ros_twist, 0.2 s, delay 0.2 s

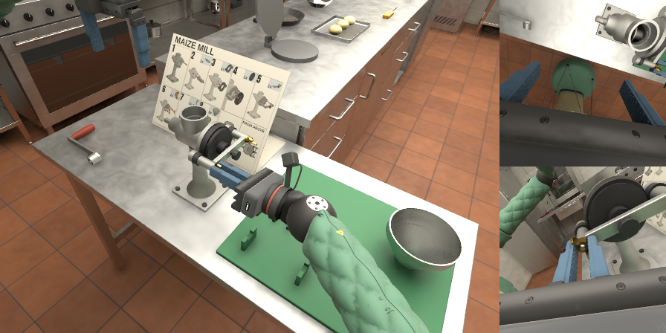R 631 -188 190, 9 100 0, 96 -8 -28, 16. L 640 38 378, 0 0 -100, 0 -100 0, 110. Base. Camera 267 -444 620, 65 33 -69, 49 -87 4

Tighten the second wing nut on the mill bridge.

right_twist: {linear: {x: 0.000, y: 0.000, z: 0.000}, angular: {x: 0.01, y: 0.17, z: 0.00}}
right_gripper: {position: 0.000}
left_twist: {linear: {x: 0.000, y: 0.000, z: 0.000}, angular: {x: 0.00, y: 0.00, z: 0.00}}
left_gripper: {position: 0.110}
cmd_vel: {linear: {x: 0.000, y: 0.000}, angular: {z: 0.00}}
